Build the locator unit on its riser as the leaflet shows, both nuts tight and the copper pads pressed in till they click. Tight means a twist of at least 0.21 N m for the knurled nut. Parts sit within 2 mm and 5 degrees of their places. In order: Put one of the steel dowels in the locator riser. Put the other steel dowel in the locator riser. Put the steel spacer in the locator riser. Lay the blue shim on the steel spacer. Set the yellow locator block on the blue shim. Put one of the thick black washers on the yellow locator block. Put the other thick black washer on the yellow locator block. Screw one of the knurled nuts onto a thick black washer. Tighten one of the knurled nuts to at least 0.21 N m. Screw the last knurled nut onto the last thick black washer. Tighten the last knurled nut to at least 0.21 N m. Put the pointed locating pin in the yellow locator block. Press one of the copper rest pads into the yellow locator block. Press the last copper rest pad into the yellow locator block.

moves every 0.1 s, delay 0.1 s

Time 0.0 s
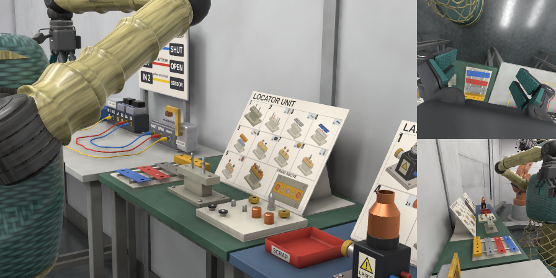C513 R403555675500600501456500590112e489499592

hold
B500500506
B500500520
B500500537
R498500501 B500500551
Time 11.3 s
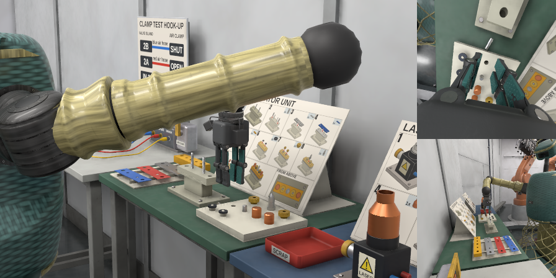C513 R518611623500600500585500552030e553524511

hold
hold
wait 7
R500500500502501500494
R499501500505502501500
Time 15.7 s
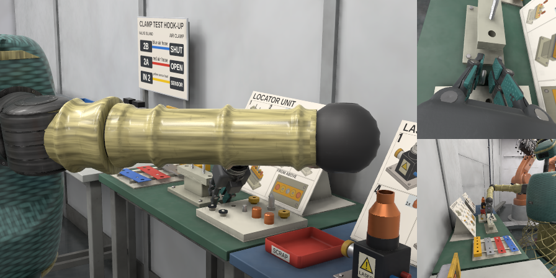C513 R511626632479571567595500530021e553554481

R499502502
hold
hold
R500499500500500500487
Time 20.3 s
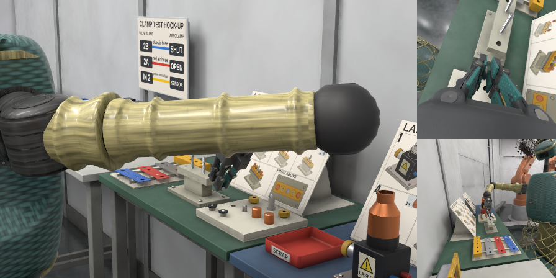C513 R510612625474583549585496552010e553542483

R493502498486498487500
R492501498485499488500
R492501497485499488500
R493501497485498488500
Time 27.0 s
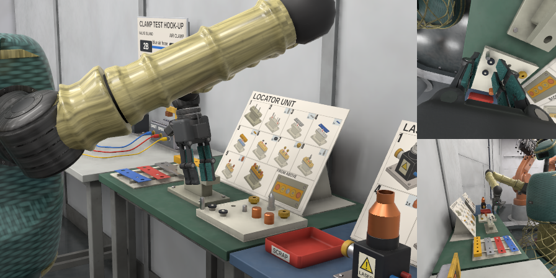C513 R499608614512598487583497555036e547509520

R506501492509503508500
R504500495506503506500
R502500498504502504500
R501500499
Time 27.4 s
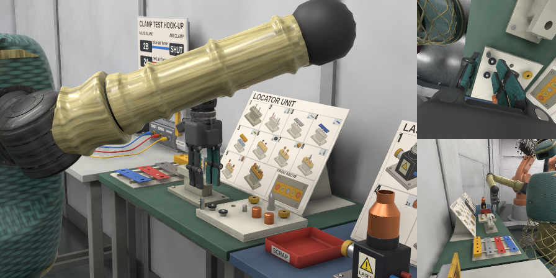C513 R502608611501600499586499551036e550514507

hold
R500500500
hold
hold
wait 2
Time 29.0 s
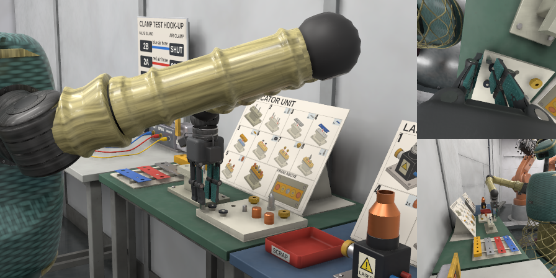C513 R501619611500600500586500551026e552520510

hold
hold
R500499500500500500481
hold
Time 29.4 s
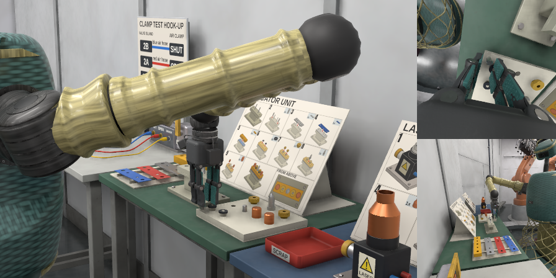C513 R501620611500600500586500551022e552520510

hold
hold
hold
R500500500500500500496
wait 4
R499495501
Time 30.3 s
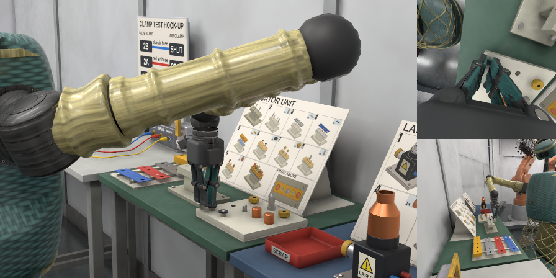C513 R502620611500600500586500551010e552520510

R499489501
R499482500
R500477500
R501474505
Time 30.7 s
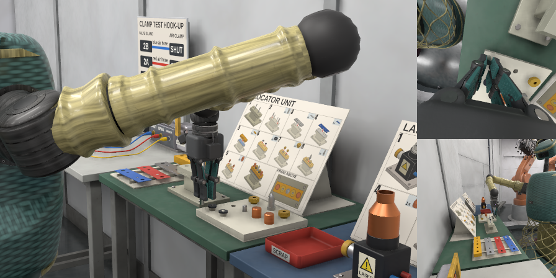C513 R501614611500600500586500551010e550517508

R502474513
R504475525
R506477535
R508480541e496494532
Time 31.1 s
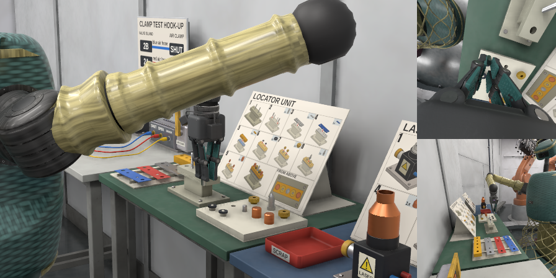C513 R503603618500600500586500551010e548511514

R508484541
R506489535
R505492529
R503497519
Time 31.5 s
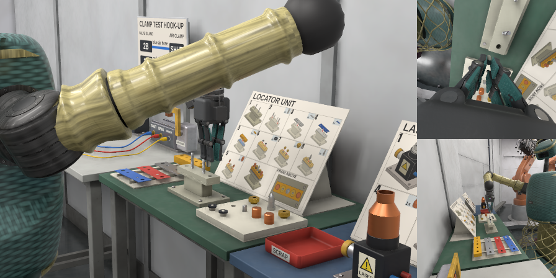C513 R507596635500600499586500551010e547509527

R502500511
R501501505
hold
hold
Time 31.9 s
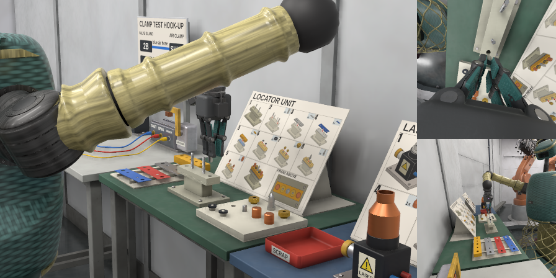C513 R507596639500600500586500551010e546509530

hold
hold
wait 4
R500505500
R500511500
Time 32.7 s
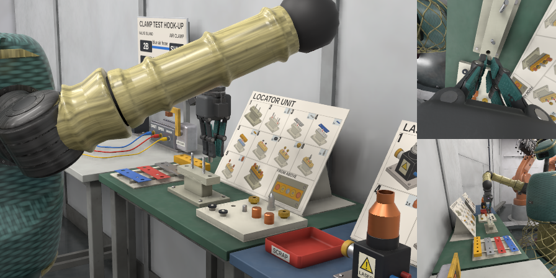C513 R507597639500600500586500551010e547510530

R499518501
R499521501
R500516501
R500509500
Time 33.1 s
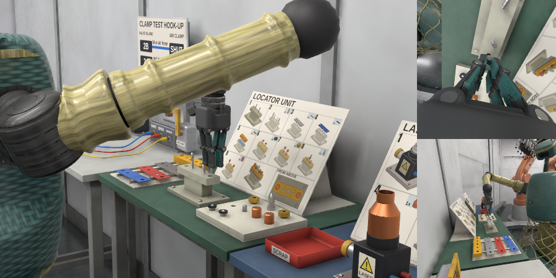C513 R507605640500600500586500551010e547513532

R499506500
R499506500
R500507500
R500508500
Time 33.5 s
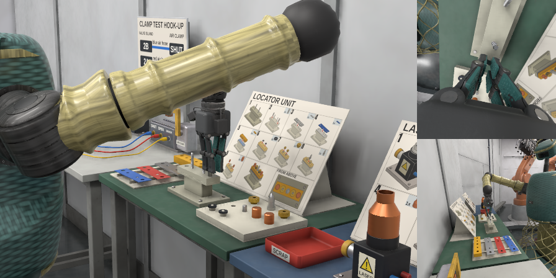C513 R507608639500600500586500551010e548514532

R500506500
R500504501
R500502501
hold
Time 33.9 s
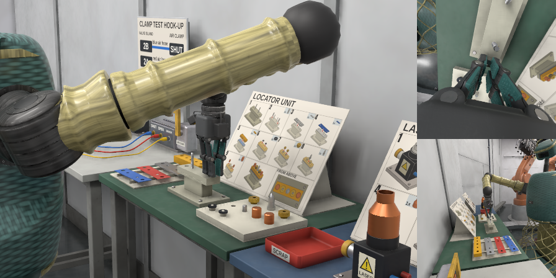C513 R507609639500600500586500551010e548515533

hold
R500502500500500500515
hold
hold
hold
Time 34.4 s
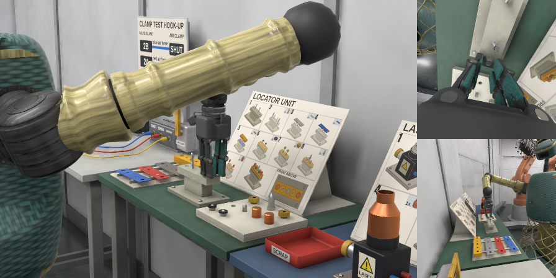C513 R507610639500600500586500551025e548515533

hold
hold
hold
R500494500
R500488500
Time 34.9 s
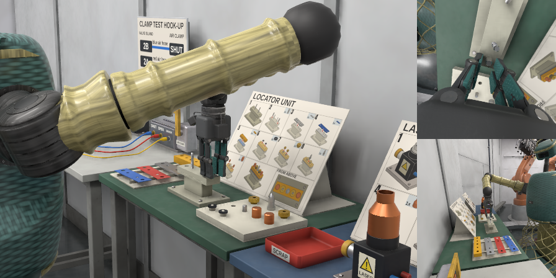C513 R507609639500600500586500551025e548515533

R501482497
R504481492
R513489481
R520499469e507507462
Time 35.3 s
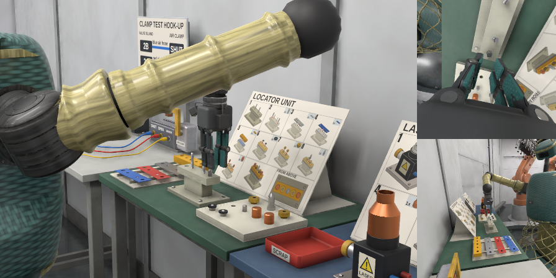C513 R510602635500600500586500551025e548512526

R524506462
R525510461
R524512463
R523513465
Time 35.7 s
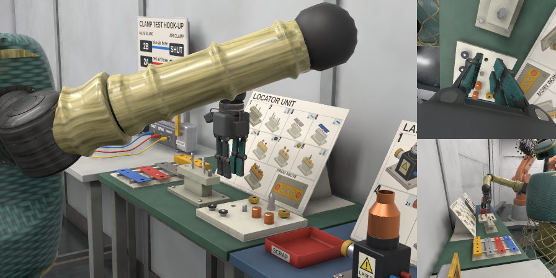C513 R521606618500600501586500551026e550517506

R520513471
R515512477
R509509486
R504506493
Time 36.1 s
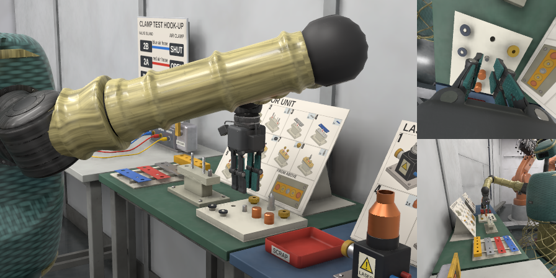C513 R528612608500600500586500551025e551521494

R501503497
R500501499
hold
hold
hold
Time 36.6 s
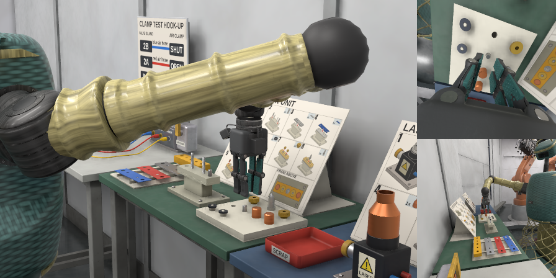C513 R528612607500600500586500551025e551522494

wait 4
R500500501500496500500
R500500501500490500500e501504500
R501500502500481500500
R502499503500473500500
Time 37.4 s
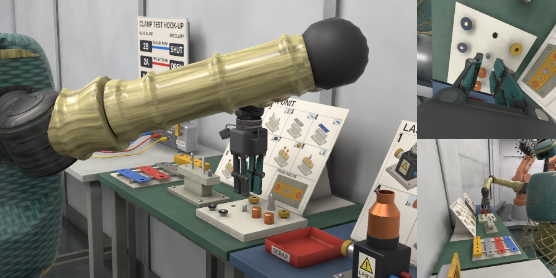C513 R528613607500600500580500560025e551523494

R502498504501466500500
R502499504501462500500
R502500503500461500500e502507502
R502500503500463500500
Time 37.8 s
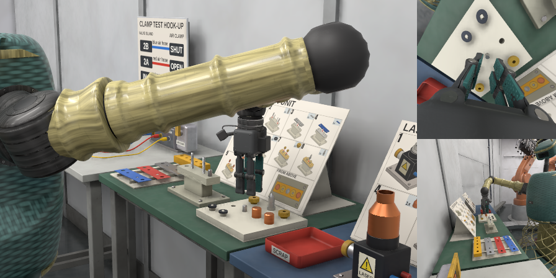C513 R529612609500600500539500592025e552525494

R502500503500468500500
R502500503500475500500
R501500502500483500500
R500500501500490500500
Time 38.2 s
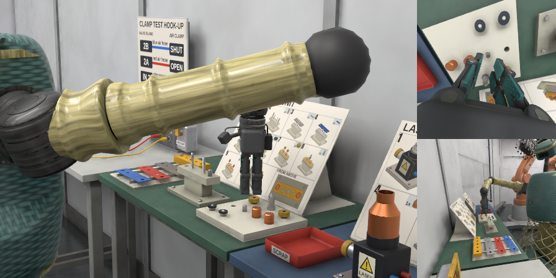C513 R530612610499600500496500600025e552526495

R500500500500495500500
hold
hold
hold
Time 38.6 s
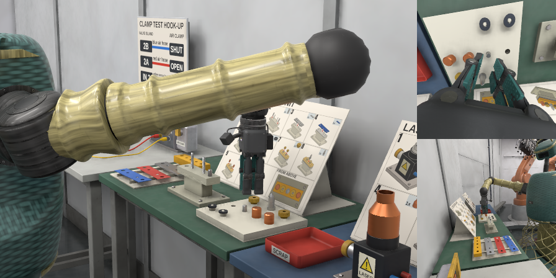C513 R530612610499600500489500599025e552526495

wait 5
R499500500500504500500
R499500500500510500500
R498499499500519500500
R498499498500527500500e500500497
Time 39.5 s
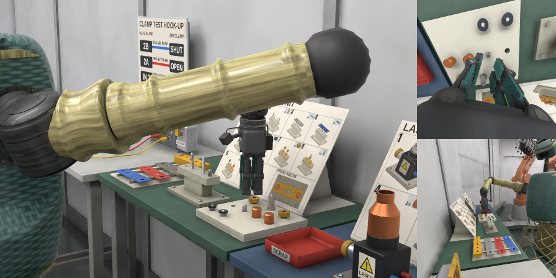C513 R530613610499600500500500600025e552525495

R498499497500534499500
R497500496499538500500
R497499497499538500500
R497499498500537500500
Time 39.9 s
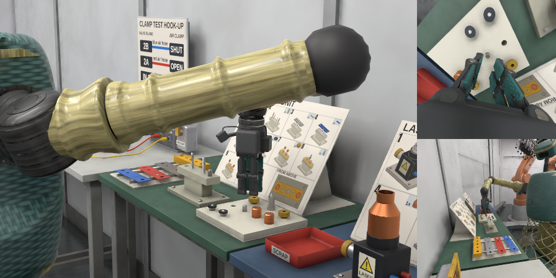C513 R529612608500600500550500586025e551524494

R497500498500532500500
R498500498500525500500e500501497
R499500498500517500500
R499501499500510500500
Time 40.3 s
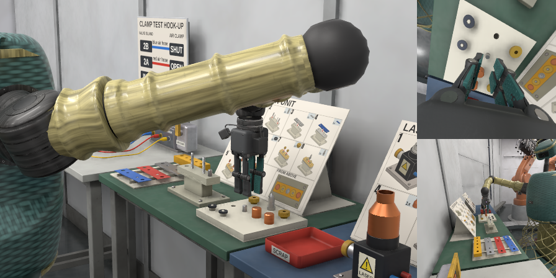C513 R528612607500600500583500556025e551523493

R499500500500505500500
hold
hold
hold
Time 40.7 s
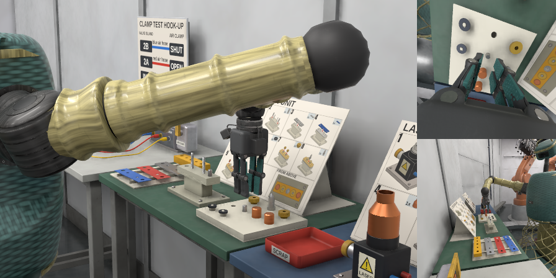C513 R528613607500600500586500551025e551523493

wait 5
R500500501500495500500
R500501501500489500500
R501503502500482500500
R501504502500476500500
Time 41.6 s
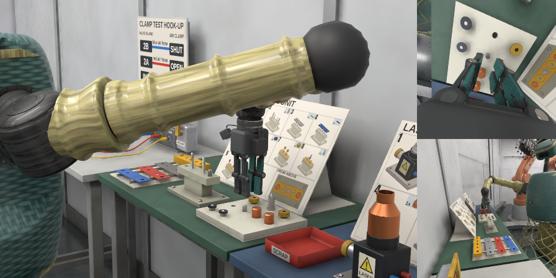C513 R528613607500600500580500561025e551524494

R501504503500474500500
R501504503500473500500
R501504502500473500500
R501504502500473500500
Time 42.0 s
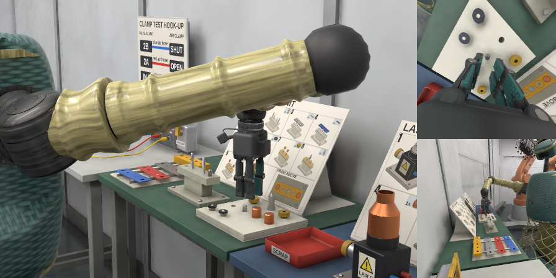C513 R529615608499600500549500587025e552525495

R501504502501473500500
R502504503501473500500
R502505503500473499500e502506503
R501507503500474499500e502507504
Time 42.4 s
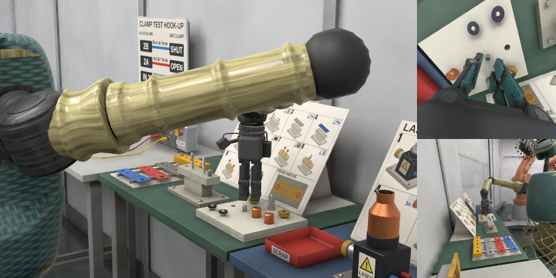C513 R530617609500600500510500600025e552527496

R500512502500483500500e502507504
R500515500500494500500e502508503
R500513500500499500500
R500508500500500500481
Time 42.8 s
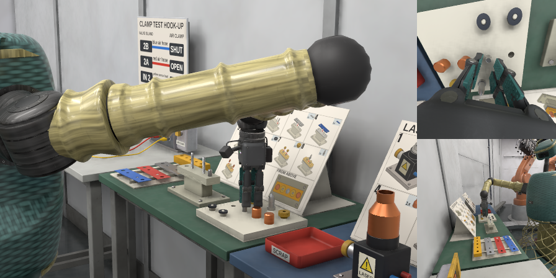C513 R530622610500600500489500599025e553530497

hold
R499500500
hold
hold
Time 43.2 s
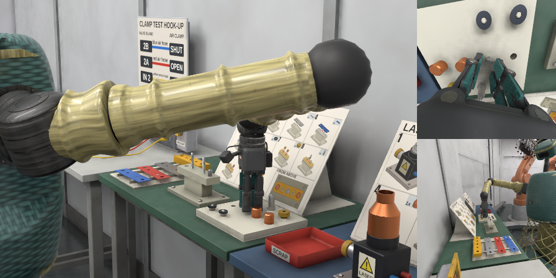C513 R530624610500600500489500599025e553530497

hold
hold
hold
R500500500500500500496
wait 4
R499494500
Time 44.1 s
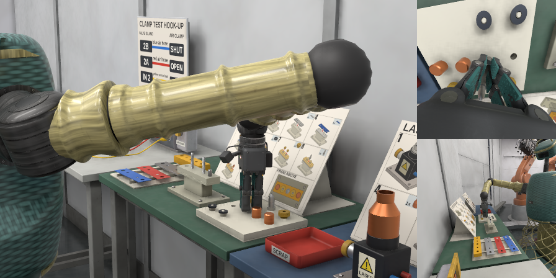C513 R530624610500600500489500599010e553530497

R499488500
R500480500
R499475501
R496472505500502500500
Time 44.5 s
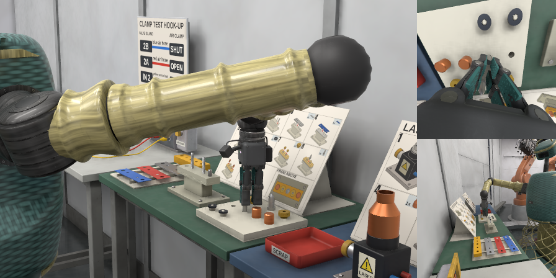C513 R530617610500600500489500599010e552527496

R492470512500506500500
R485470521499512500500
R479471529499517500500
R475474534500520500500e496482537
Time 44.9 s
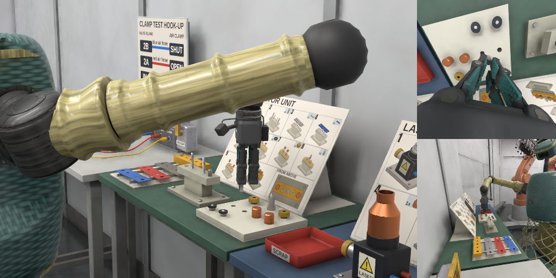C513 R526604616500600500502500600010e551518505

R474477536500521500500
R474480536500521500500
R474482537500522500500
R472484539501523500500
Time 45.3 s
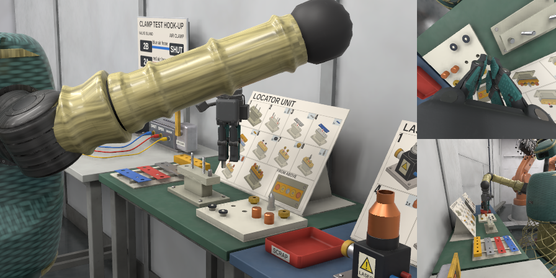C513 R515595632500600499534500594010e547510523

R472485539501523500500
R472488539500523500500
R472492539500523500500
R472498539501522500500
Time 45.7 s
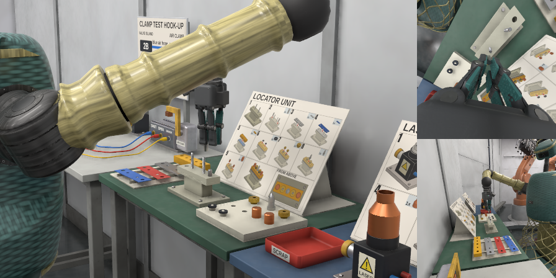C513 R503589650500600499565501576010e540502543

R473503537501522500500
R479511530501518500500
R486517520501512500500
R493516510501506500500
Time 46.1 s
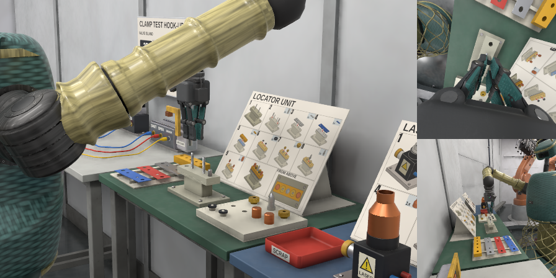C513 R492592665500600499584500554010e534500559

R498512503e502508505
R500506500
hold
hold
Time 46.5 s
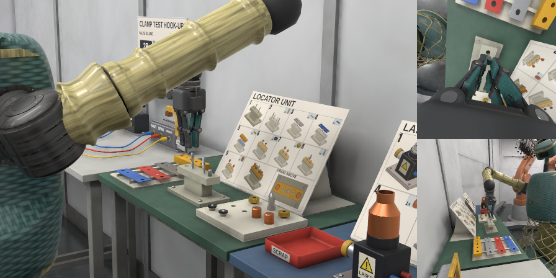C513 R491596666500600500586500551010e534502560

hold
hold
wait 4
R499505500
R499511500
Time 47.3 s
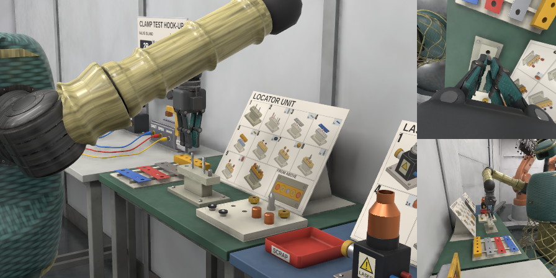C513 R491596666500600500586500551010e535503560

R499518501
R499521501
R500517500
R500510500
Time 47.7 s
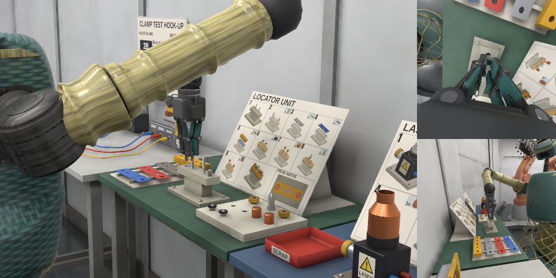C513 R491604667500600500586500551010e535506563

R499506500
R499506500
R500507500
R500507500
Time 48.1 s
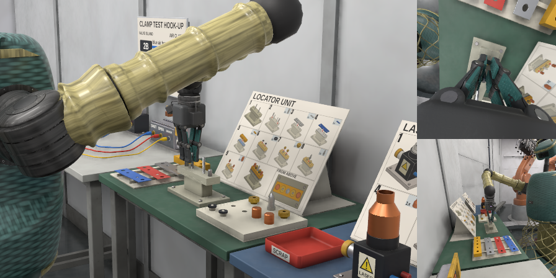C513 R491607667500600500586500551010e536508563

R500506500
R500504500
R500502500
hold
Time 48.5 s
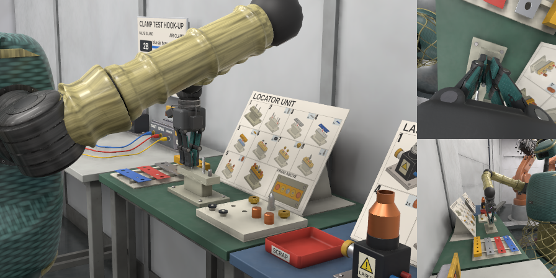C513 R491609667500600500586500551010e536508564

hold
R500502500500501500515
hold
hold
hold
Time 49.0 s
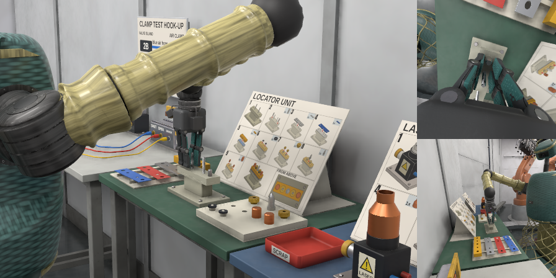C513 R491610667500600500586500551026e536509564

hold
hold
hold
R499494500
R499487500
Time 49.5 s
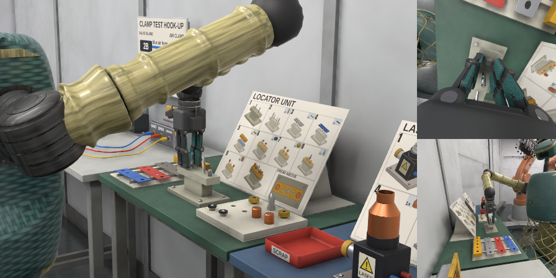C513 R491609667500600500586500550026e536508563

R500479500
R500475501
R499474503
R497478508500499500532
